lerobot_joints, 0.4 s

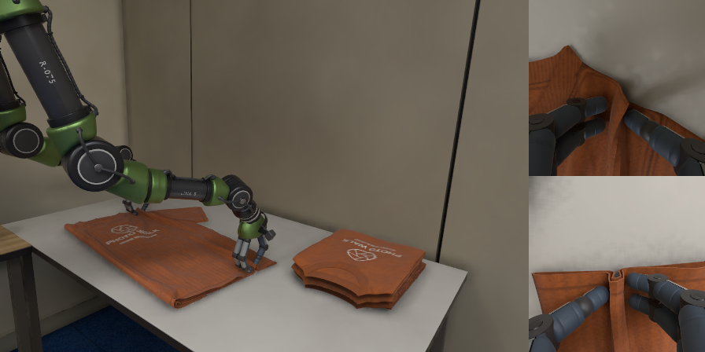R joints 7 13 65 12 -40 161, 597 -271 16, -1 0 -100, -100 -9 1, 17, tips 0 -17 143, 12 18 144, -12 18 144. L joints 17 6 75 11 -42 163, 540 344 16, -1 0 -100, 100 9 -1, 17, tips 0 16 143, 12 -18 145, -12 -18 144. Torso joints 721. Base. Camera -35 -1009 510, 65 72 -24, 75 -66 4
{"right_j1.pos": 7.2, "right_j2.pos": 13.2, "right_j3.pos": 65.1, "right_j4.pos": 12.4, "right_j5.pos": -39.9, "right_j6.pos": 160.8, "right_grip.pos": 14, "right_thumb_x.pos": 0.0, "right_thumb_y.pos": -16.5, "right_thumb_z.pos": 142.6, "right_index_x.pos": 11.5, "right_index_y.pos": 17.9, "right_index_z.pos": 144.3, "right_middle_x.pos": -11.5, "right_middle_y.pos": 18.1, "right_middle_z.pos": 144.3, "left_j1.pos": 16.6, "left_j2.pos": 5.8, "left_j3.pos": 74.8, "left_j4.pos": 10.6, "left_j5.pos": -41.8, "left_j6.pos": 163.3, "left_grip.pos": 14, "left_thumb_x.pos": 0.0, "left_thumb_y.pos": 16.3, "left_thumb_z.pos": 142.5, "left_index_x.pos": 11.5, "left_index_y.pos": -17.8, "left_index_z.pos": 144.5, "left_middle_x.pos": -11.5, "left_middle_y.pos": -18.1, "left_middle_z.pos": 144.4, "t1.pos": 721.0, "forward.pos": 0.0, "left.pos": 0.0, "turn_left.pos": 0.0}

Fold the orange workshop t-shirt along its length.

{"right_j1.pos": 7.6, "right_j2.pos": 11.1, "right_j3.pos": 67.7, "right_j4.pos": 12.8, "right_j5.pos": -40.2, "right_j6.pos": 160.3, "right_grip.pos": 0, "right_thumb_x.pos": 0.0, "right_thumb_y.pos": 0.3, "right_thumb_z.pos": 137.3, "right_index_x.pos": 11.5, "right_index_y.pos": 2.8, "right_index_z.pos": 141.2, "right_middle_x.pos": -11.5, "right_middle_y.pos": 2.5, "right_middle_z.pos": 141.3, "left_j1.pos": 16.9, "left_j2.pos": 3.8, "left_j3.pos": 76.9, "left_j4.pos": 10.8, "left_j5.pos": -41.9, "left_j6.pos": 163.0, "left_grip.pos": 0, "left_thumb_x.pos": 0.0, "left_thumb_y.pos": 0.1, "left_thumb_z.pos": 137.7, "left_index_x.pos": 11.5, "left_index_y.pos": -3.3, "left_index_z.pos": 141.3, "left_middle_x.pos": -11.5, "left_middle_y.pos": -3.1, "left_middle_z.pos": 141.2, "t1.pos": 721.0, "forward.pos": 0.0, "left.pos": 0.0, "turn_left.pos": 0.0}
